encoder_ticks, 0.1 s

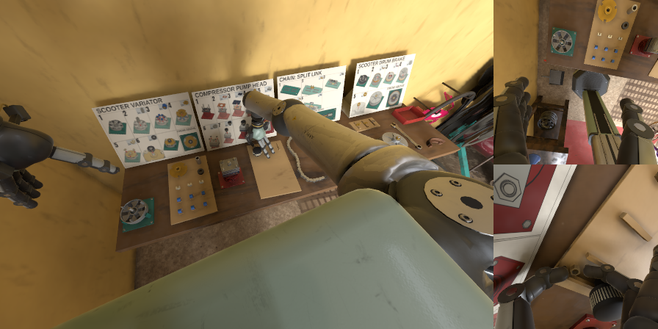R joints 74 10 -132 19 -61 41 -96, 640 -298 9, -13 8 -99, -87 -48 7, 18, tips 0 -19 128, 23 102 129, 0 17 130, -23 103 129. L joints 153 45 -130 126 -74 38 -109, 415 250 422, 0 0 -100, 0 -100 0, 126, tips 0 76 145, 23 -74 147, 0 -74 147, -23 -74 147. Torso joints 863. Base. Head -23 57. Camera 120 -27 737, 50 -21 -84, -39 -92 0
2891,2163,549,2267,1358,2509,955,18,0,-19,128,23,102,129,0,17,130,-23,103,129,3784,2562,564,3484,1211,2477,810,126,0,76,145,23,-74,147,0,-74,147,-23,-74,147,863,0,0,2048,1788,2695

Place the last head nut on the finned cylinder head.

2889,2161,539,2265,1364,2517,961,11,0,-14,129,23,102,130,0,13,131,-23,102,129,3783,2562,564,3483,1212,2478,809,126,0,76,145,23,-74,147,0,-74,147,-23,-74,147,863,0,0,2048,1788,2695
